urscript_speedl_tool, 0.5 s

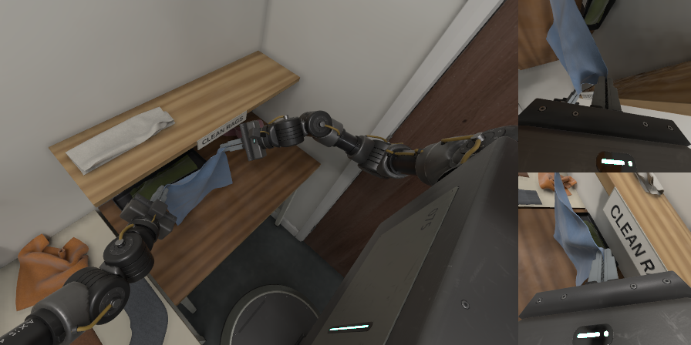R -29 599 497, -87 49 4, -32 -62 71, 2. L -183 601 327, 2 37 93, -77 -58 25, 2. Camera 868, 11 82 56, 99 -13 0

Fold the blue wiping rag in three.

speedl(in_tool([-0.039, -0.024, 0.032, -0.33, 0.15, -0.24]), a=5) # right
rq_move(254) # right
speedl(in_tool([0.042, -0.020, 0.023, -0.25, -0.04, -0.11]), a=5) # left
rq_move(255) # left
